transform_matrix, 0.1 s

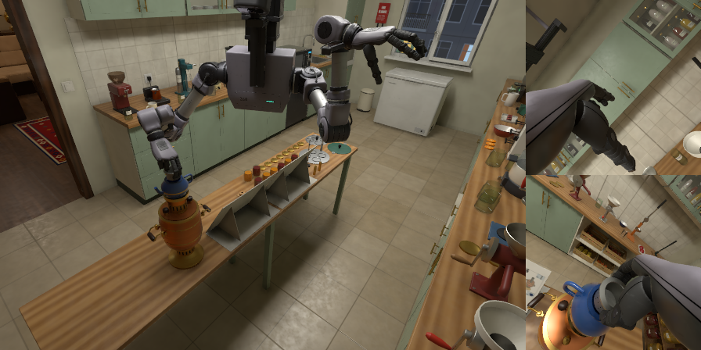R 440 -274 490, 3 1 -100, 60 80 3, 46, tips 15 16 124, 23 78 125, 5 77 125, -12 42 56, -28 39 51. L 511 433 955, 27 67 -69, -50 -51 -69, 96, tips 15 12 123, 26 -105 124, 5 -106 125, -16 -106 122, -40 -102 103. Base. Camera 1314 210 1117, -82 -12 -55, -16 99 4
right matrix: -0.799 0.601 0.035 0.440 0.601 0.799 0.011 -0.274 -0.021 0.029 -0.999 0.490; gripper: 0.046; thumb: 0.015 0.016 0.124; index: 0.023 0.078 0.125; middle: 0.005 0.077 0.125; ring: -0.012 0.042 0.056; little: -0.028 0.039 0.051
left matrix: 0.820 -0.503 0.272 0.511 -0.537 -0.514 0.669 0.433 -0.196 -0.695 -0.692 0.955; gripper: 0.096; thumb: 0.015 0.012 0.123; index: 0.026 -0.105 0.124; middle: 0.005 -0.106 0.125; ring: -0.016 -0.106 0.122; little: -0.040 -0.102 0.103
base: 0.000 0.000 0.000

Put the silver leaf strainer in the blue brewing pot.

right matrix: -0.798 0.601 0.035 0.440 0.602 0.799 0.010 -0.274 -0.021 0.029 -0.999 0.485; gripper: 0.031; thumb: 0.016 0.027 0.123; index: 0.022 0.072 0.124; middle: 0.005 0.071 0.124; little: -0.027 0.039 0.051
left matrix: 0.820 -0.503 0.272 0.511 -0.537 -0.514 0.669 0.433 -0.197 -0.695 -0.692 0.955
